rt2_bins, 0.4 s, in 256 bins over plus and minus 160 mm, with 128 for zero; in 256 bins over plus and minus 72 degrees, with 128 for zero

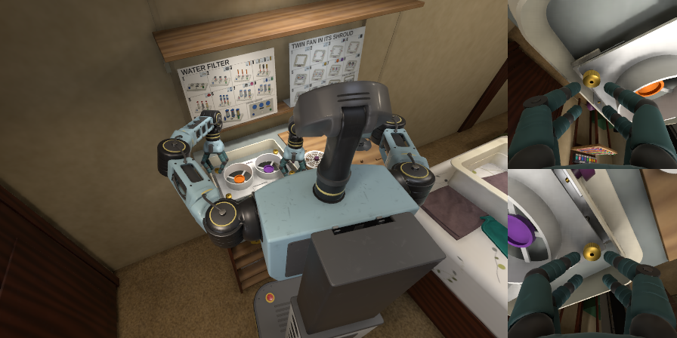R 411 -51 82, -18 9 -98, -40 -92 -1, 30, tips 18 -23 131, 19 23 131, -19 22 131, -19 -22 131. L 514 263 91, -35 11 -93, -31 -95 1, 30, tips 19 23 131, 19 -23 131, -19 -23 131, -19 22 131. Base. Camera -240 205 828, 69 -10 -72, -20 -98 -6

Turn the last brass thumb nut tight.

0 131 117 129 130 142 212 187 128 128 128 128 128 128 128 128 128 128 128 128 130 120 130 129 134 198 187 128 128 128 128 128 128 128 128 128 128 128 128 128 128 128
